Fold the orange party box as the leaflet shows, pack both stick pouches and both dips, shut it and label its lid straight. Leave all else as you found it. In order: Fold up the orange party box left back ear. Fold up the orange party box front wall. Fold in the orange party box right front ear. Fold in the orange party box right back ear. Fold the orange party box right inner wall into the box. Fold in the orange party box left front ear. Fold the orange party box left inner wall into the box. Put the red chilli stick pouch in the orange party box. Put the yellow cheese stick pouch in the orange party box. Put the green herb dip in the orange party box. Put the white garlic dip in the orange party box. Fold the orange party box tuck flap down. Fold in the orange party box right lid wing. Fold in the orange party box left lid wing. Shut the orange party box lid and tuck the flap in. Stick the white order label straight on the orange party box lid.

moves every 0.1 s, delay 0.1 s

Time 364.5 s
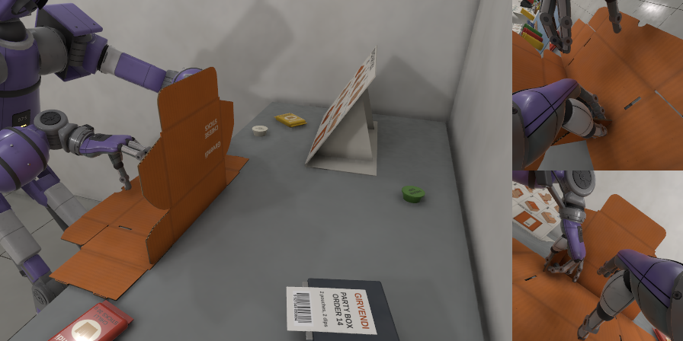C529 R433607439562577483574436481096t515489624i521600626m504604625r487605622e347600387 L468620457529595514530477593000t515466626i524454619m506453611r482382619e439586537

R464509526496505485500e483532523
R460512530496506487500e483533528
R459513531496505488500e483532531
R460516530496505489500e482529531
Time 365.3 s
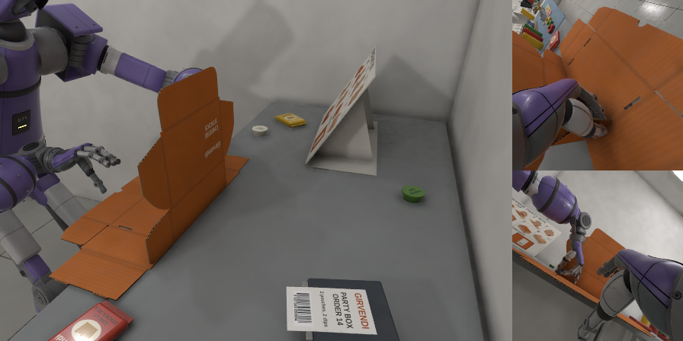C529 R406621458580552469548414481096t515489624i521600626m504604625r487605622e334619405 L468620457529595514530477593000t515466626i524454619m506453610r482382619e439586537

R505551498499500499500e498504506
R510545496499500499500e502504507
R520528492499500498500e508501503
R526513489499500498500e512498499
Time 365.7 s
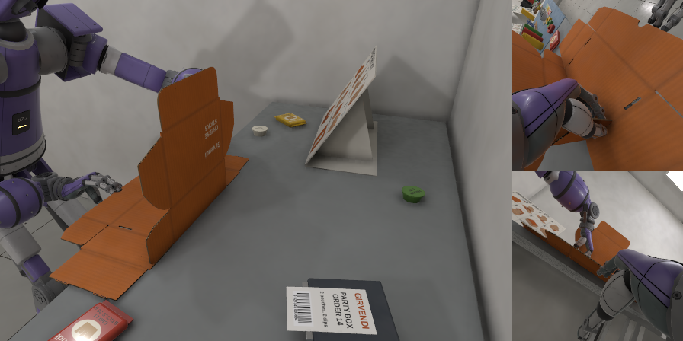C529 R408641457581548468545413482096t515489624i521600626m504604625r487605622e333621408 L468620457529595514530477593000t515466626i524454619m506453610r482382619e439586537

R520504491
hold
hold
hold
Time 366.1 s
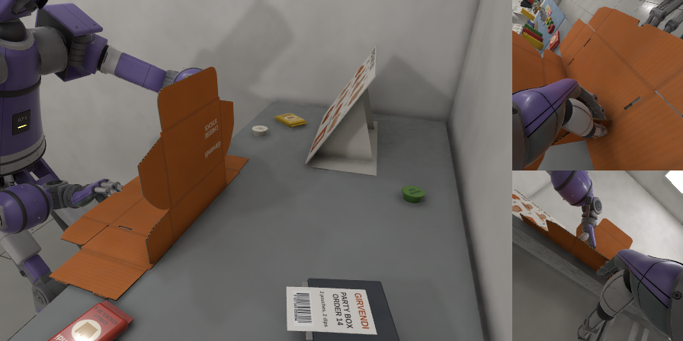C529 R414642455582547467544412483096t515489624i521600626m504604626r487605622e336621408 L468620457529595514530477593000t515466626i524454619m506453610r482382619e439586537

hold
hold
R503502499
hold
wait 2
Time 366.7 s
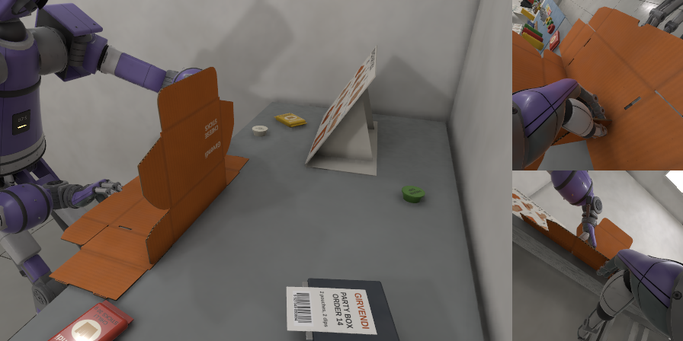C529 R415642455582547467544412483096t515489624i521600626m504604626r487605622e336621408 L468620457529595514530477593000t515466626i524454619m506453610r482382619e439586537

R501491499
R501482499501500501500
R501477498501500503500
R502476497502500504500
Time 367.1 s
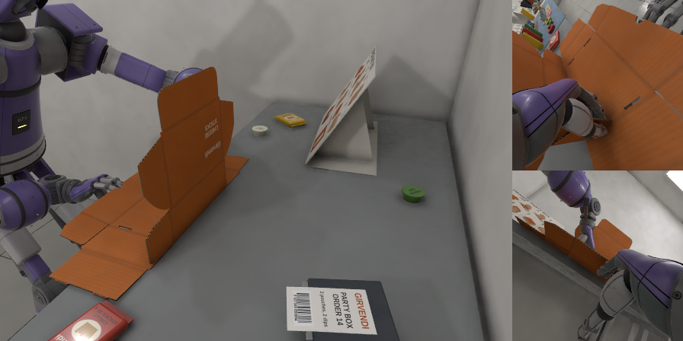C529 R415638455581548468545412482096t515489624i521600626m505601626r487605622e336620407 L468620457529595514530477593000t515466626i524454619m506453610r482382619e439586537

R504476496502500504500m499505499e503494491
R506477495502500505500m499507498e506494491
R508477495503500508500m499508498e507494492
R510477494504500511500m499509498
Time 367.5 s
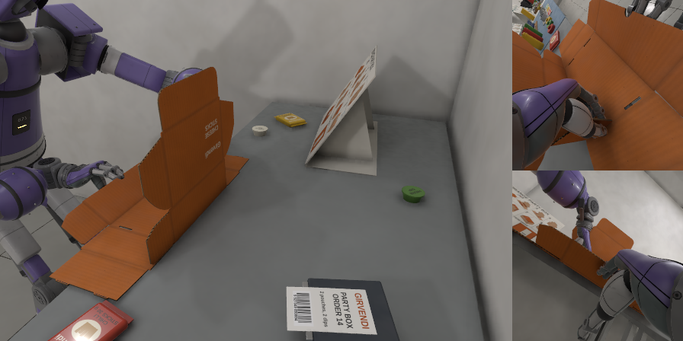C529 R415628453577556469552417480095t515489624i521600626m505599626r487605622e337618403 L468620457529595514530477593000t515466626i524454619m506453610r482382619e439586537

R513478492505500513500m499510498
R515480492506500514500m499510498
R516482492507500515500m499509498
R517485492506501516500m499508498e523492499
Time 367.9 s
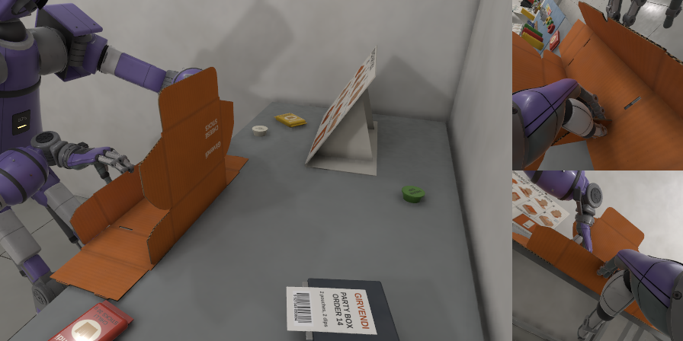C529 R420619450563574475569433473096t515489624i521600626m504603625r487605622e343615401 L468620457529595514530477593000t515466626i524454619m506453610r482382619e439586537

R517487492506500516500m499508498e526491500 L502518503
R518490492507500517500e525491500
R520494491507500517500
R521497490506500516500m499508499
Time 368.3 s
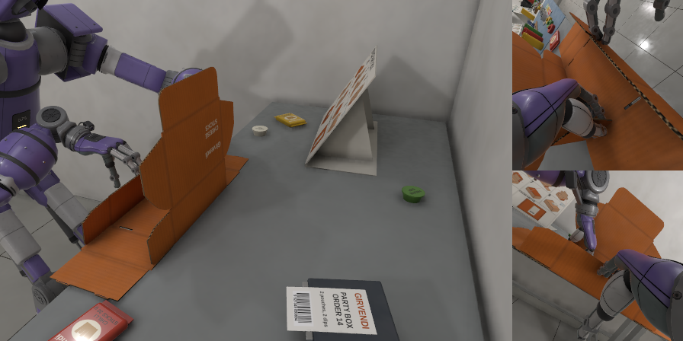C529 R425614448546587482581451468096t515489624i521600626m504604625r487605622e350612401 L468620457529595514530477593000t515466626i524454619m506453610r482382619e439586537

R515500493504501510500
R507502497502501504500
hold
hold
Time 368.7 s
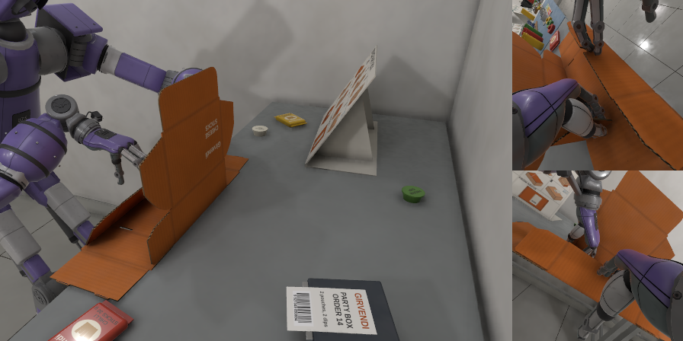C529 R429614447535593487586462466096t515489624i521600626m503606625r487605622e356610401 L468620457529595514530477593000t515466626i524454619m506453610r482382619e439586537

hold
R504503499m500505500 L503518503
R506503500m500504500 L505518505 B498498500
R509503501 L508518506 B497495500
R511503503 L511518508 B495492500
R512503504m501503500 L513518509r500501500 B494490500
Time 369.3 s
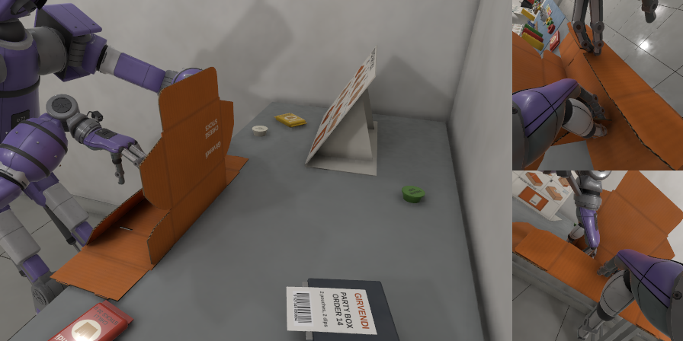C529 R429613447535593486586462466096t515489624i521600626m503606625r487605622e356610402 L468620457529595514530478593000t515466626i524454619m506453610r482382619e438586537

R514503506 L514518510m498505495r499501500 B492489500
R515503506 L515518510 B492488500
R515503506m500502499 L515518510m498504494r499501501 B492488500
R514503506m501501499 L515518510 B492488500
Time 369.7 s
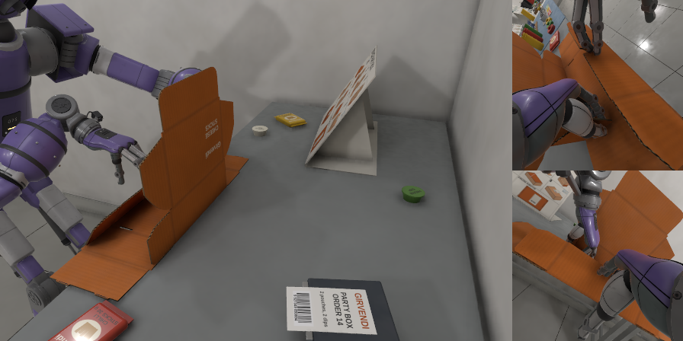C529 R429614447535593486586462466096t515489624i521600626m504607625r487605622e356610402 L468620457529595513531478593000t515466626i524454619m506453609r481382619e433585535

R514503505e510497505 L513518509r500502502 B493489500
R512502504 L512518509 B494491500
R510502503m500500501 L509518507 B495493500
R508502502m499499501 L507518506 B497495500
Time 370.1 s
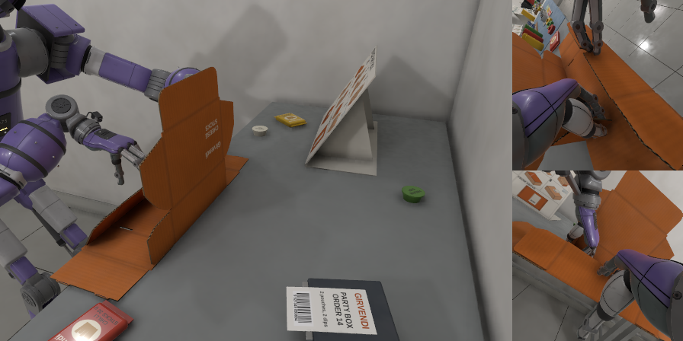C529 R429614446535592486586462466096t515489624i521600626m505607624r487605622e355609402 L468620457529595513531478593000t515466626i524454619m505453607r481382620e429584533

hold
hold
R503503500m499499500
R502503500500500501500 L502519503
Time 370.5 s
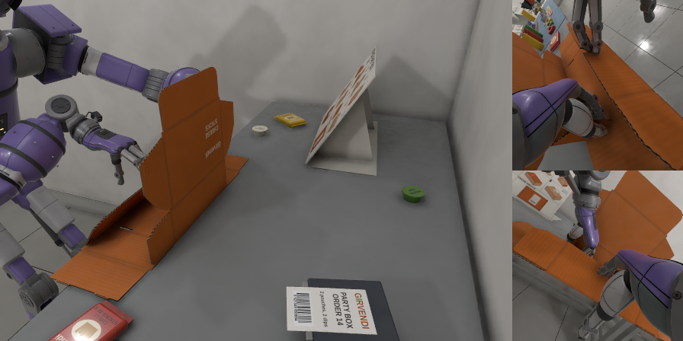C529 R429614446536592486586462466096t515489624i521600626m504605625r487605622e355609402 L468620457529595513531478593000t515466626i524454619m505453607r481382620e428584532

R502503499
hold
Rm500500501
hold
hold
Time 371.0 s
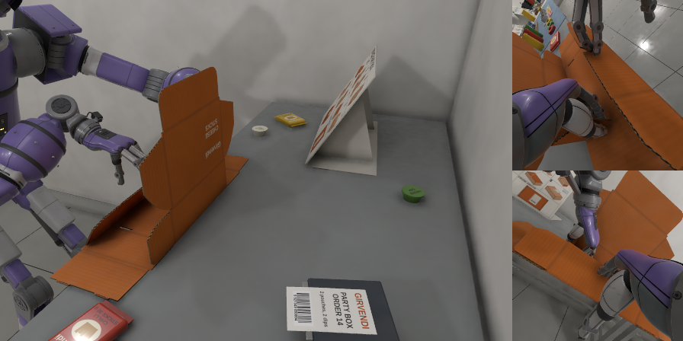C529 R429614447535592486586462466096t515489624i521600626m504604625r487605622e355609402 L468620457529595513531478593000t515466626i524454619m505453607r481382620e428584532

R502502499500500500500
hold
R503502499
hold
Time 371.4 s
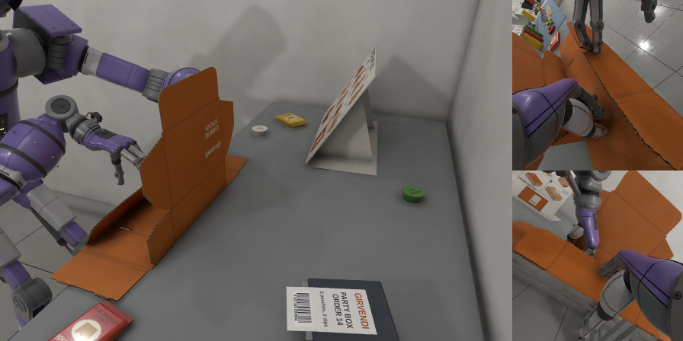C529 R429614447536592486586461466096t515489624i521600626m504604626r487605622e354609402 L468620457529595513531478593000t515466626i524454619m505453607r481382620e428584532

hold
R494501500501493504500t500502500i500503499m500500499r500499500
R484501500502485506500t500505501r500498500
R480501499502482507500t500501500i500502499m500499499
R479501498501482507500m500499500
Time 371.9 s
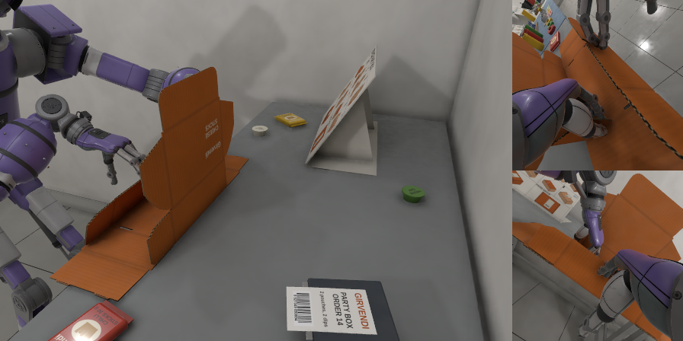C529 R423613447532594492592467480094t515493624i521600626m504603625r487603622e349608396 L468620457529595513531478593000t515466626i524454619m505453607r481382620e428584532

R478502493501481507500e476487469
R477504487501481506500i500504499e468483464
R474506478501481506500
R473507472501482505500
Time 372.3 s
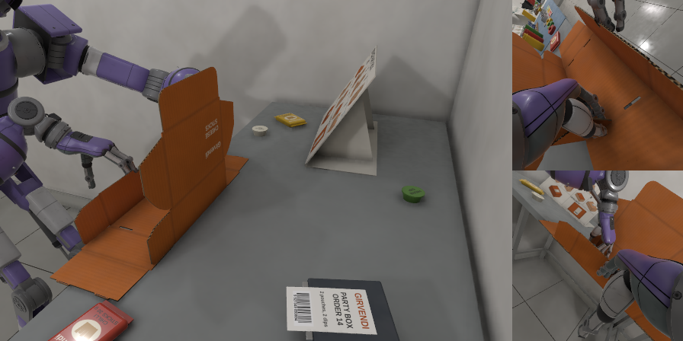C529 R413614444526597500596474503095t515491624i521599626m504602625r487603622e341604386 L468620457529595513531478593000t515466626i524454619m505453607r481382620e428584532

R473507463501483504500
R474507456501484503500
R478506452501487501500
R482505450501490499500
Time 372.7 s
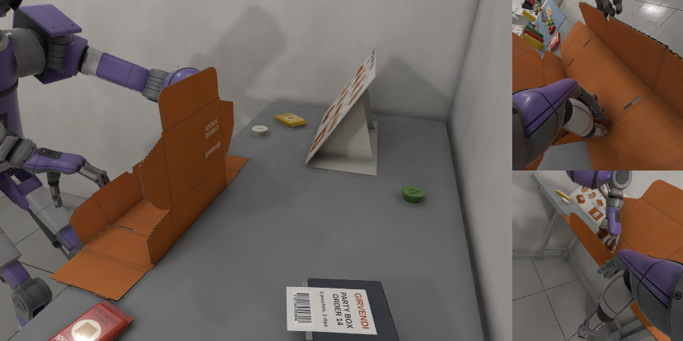C529 R401617428521598506594478526096t515491624i521602625m504602625r487603622e317589370 L468620457529595513531478593000t515466626i524454619m505453607r481382620e428584532

R484504448501491499500
R488503450501492499500
R501500459
R514497470
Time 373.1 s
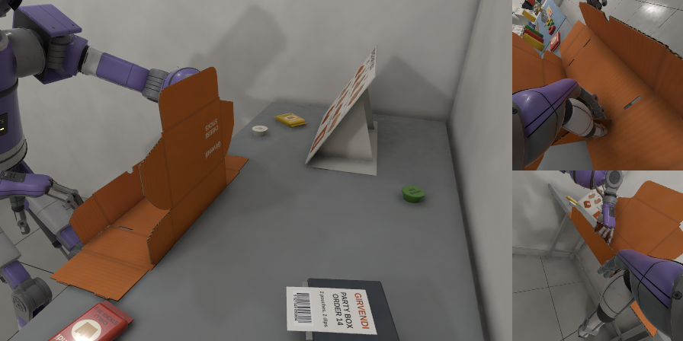C529 R394618407522597509590476537096t515491624i521602625m504602625r487603622e296569364 L468620457529595513531478593000t515466626i524454619m505453607r481382620e428584532

R523496480500499500500
R526496484
R528496487500499500500
R529496488500499500500r500501499e524510499
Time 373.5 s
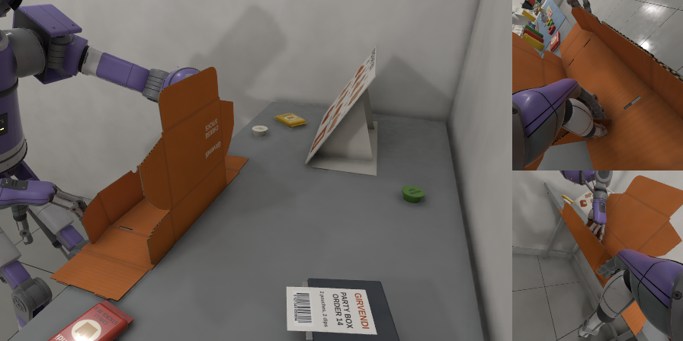C529 R403616399522597510589476539096t515491624i521602625m504602625r488602622e300570364 L468620457529595513531478593000t515466626i524454619m505453607r481382620e428584532

R529496489
R528495491500499500500
R526494500
R523494510500499500500m500502500
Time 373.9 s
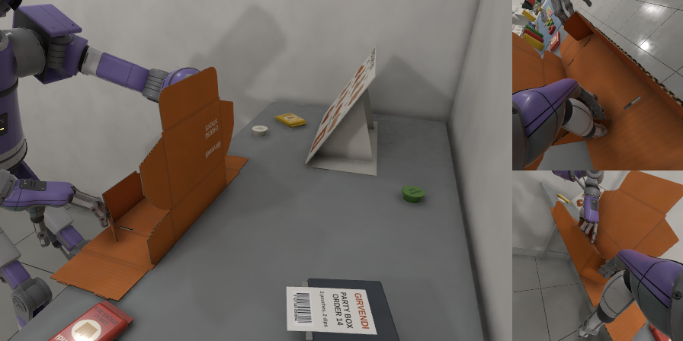C529 R414613396522597510588476540096t515491624i521602625m504601625r488603621e310574364 L468620457529595513531478593000t515466626i524454619m505453607r481382620e428584532

R515495518
R507495520500499500500
R500496519i501504499
R497497518500499500500
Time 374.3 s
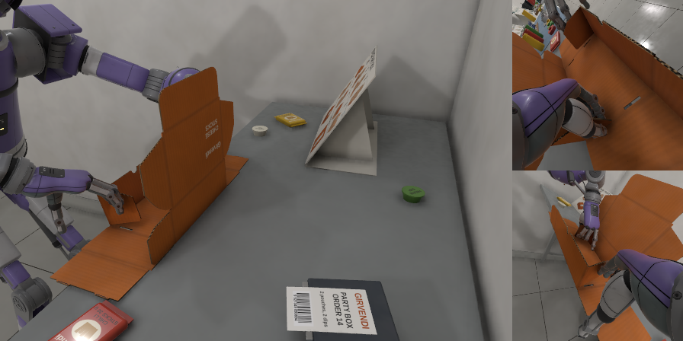C529 R418610404522597511588476542096t515491624i520601626m504603625r488603621e318577365 L468620457529595513531478593000t515466626i524454619m505453607r481382620e428584532

R495500519
R495503518500499501500
R494506518i501502499
R494508517500498500500
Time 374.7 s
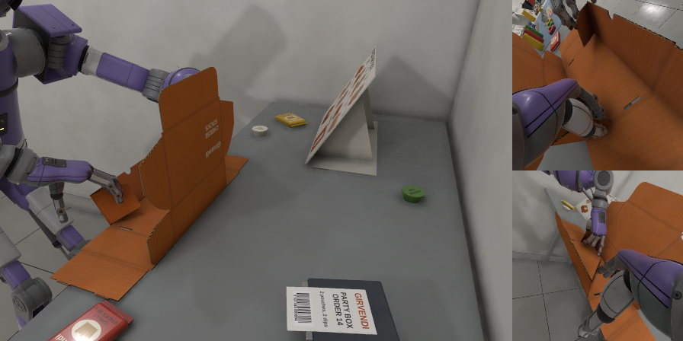C529 R416610411522597510587476542096t515491624i521603625m504603625r488603621e318578365 L468620457529595513531478593000t515466626i524454619m505453607r481382620e428584532

R493511515
R493512513
R492514513
R493513512500499501500
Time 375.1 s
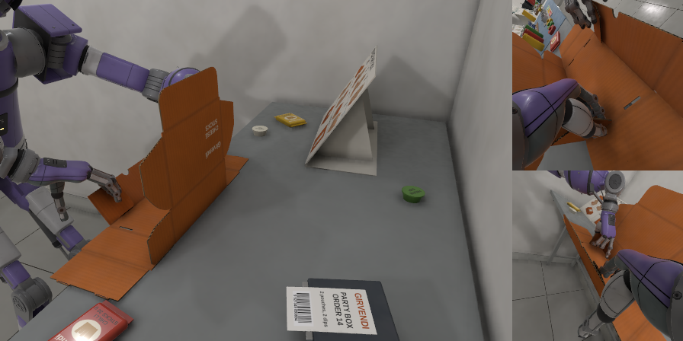C529 R411615418522597511587475543096t515491624i521600626m504603625r488603621e316581366 L468620457529595513531478593000t515466626i524454619m505453607r481382620e428584532

R496509507i501505498
hold
Ri502505498
Ri502505498
Ri502505497
Ri502506497
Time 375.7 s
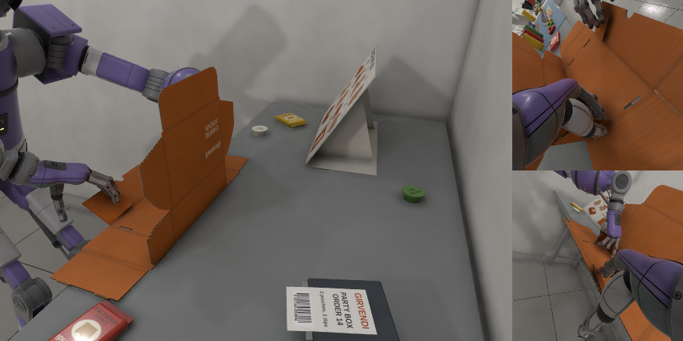C529 R410617420522597511586476544096t515491624i521602625m504603625r488603621e315581366 L468620457529595513531478593000t515466626i524454619m505453607r481382620e428584532

Ri502506497
Ri502507497
Ri502506497
Ri501506497
Ri501506497
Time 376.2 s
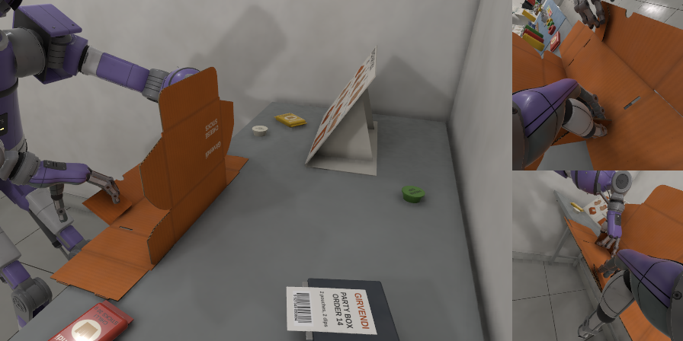C529 R410617420522597511586476544096t515491624i522605624m504603625r488603621e315581366 L468620457529595513531478593000t515466626i524454619m505453607r481382620e428584532

R505498495t500507501i500498500m500496500r500495500
R514488482500501500500t500512501i499490501m500491500r500489500
R521482468t500514500i499487501m500488500r500487500
R522486458500502500500t500511500i499490500m500488500r500487500
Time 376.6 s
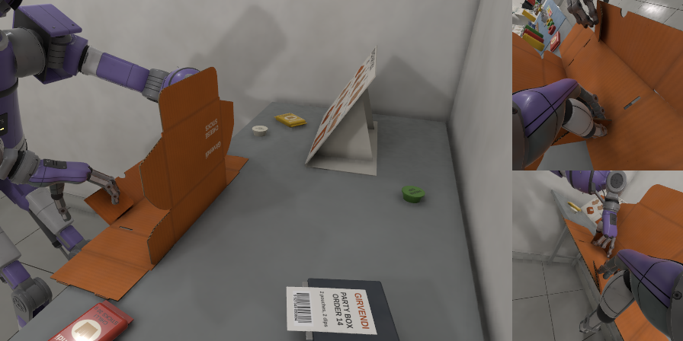C529 R414612413522597511587476543079t515502625i521596626m504595625r488593621e317579365 L468620457529595513531478593000t515466626i524454619m505453607r481382620e428584532

R518495454t500510500i500490500m500488500r500487500
R512501453500500497500t500508500i500488500m500488500r500487500e493492497
R511505454499498493500t500508500i500488500m500489500r500495500e491495498
R519507457499495489500t500504500i500489500m500495500r500495500
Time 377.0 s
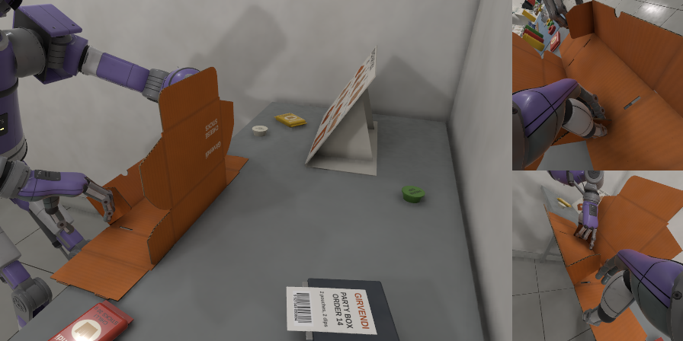C529 R419611396525596511586473543057t515511625i521585626m504582625r488580621e316576364 L468620457529595513531478593000t515466626i524454619m505453607r481382620e428584532

R528506461499493487500t500503500i500495500m500496500
R533507461498492486500t500503500i500496500
R535507461497493486500t500505499i500497499m500497499
R537507464498494488500t500499500i500499500m500499500
